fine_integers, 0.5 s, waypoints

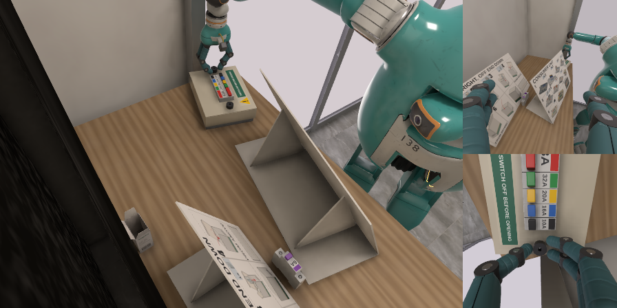R 97 -637 84, 2 1 -100, 81 -58 1, 20, tips 0 -19 145, 12 18 146, -12 18 147. L 452 117 413, -9 -91 -40, -100 10 0, 126, tips 0 75 145, 12 -74 147, -12 -74 147. Base. Camera 818 -150 739, -55 -30 -78, -55 83 7
9657,-63687,8359,27924,14346,262,2003,0,-1925,14508,1151,1752,14608,-1152,1823,14654,45230,11669,41250,14153,-15583,9263,12610,0,7515,14544,1151,-7409,14653,-1152,-7409,14653,0,0,0

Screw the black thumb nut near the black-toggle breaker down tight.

9738,-63714,7694,29424,11104,255,1487,0,-1946,14519,1151,930,14668,-1152,1556,14571,45223,11666,41264,14151,-15586,9264,12610,0,7515,14544,1152,-7410,14652,-1151,-7410,14652,-4,-14,2
